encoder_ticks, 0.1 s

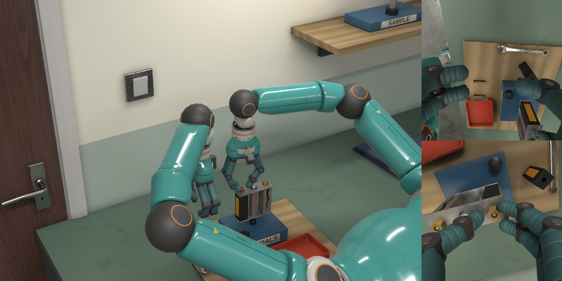R joints 146 37 -88 76 122 -93 5, 490 35 1063, -1 0 -100, 44 90 0, 16, tips 0 -17 146, 12 16 146, -12 16 146. L joints 156 82 -98 105 -55 101 40, 431 232 1110, 0 0 -100, 97 -25 0, 45, tips 0 32 129, 12 -30 131, -12 -30 131. Torso joints 385. Base. Camera -500 986 1962, 67 -57 -49, -65 -76 -1
3704,2469,1042,2908,3435,985,2109,16,0,-17,146,12,16,146,-12,16,146,3820,2976,938,3237,1424,3199,2502,45,0,32,129,12,-30,131,-12,-30,131,385,0,0,2048

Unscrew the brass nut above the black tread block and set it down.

3733,2468,996,2908,3471,1011,2411,16,0,-17,146,12,16,147,-12,16,146,3821,2976,939,3237,1424,3200,2502,45,0,32,129,12,-31,131,-12,-31,131,385,0,0,2048
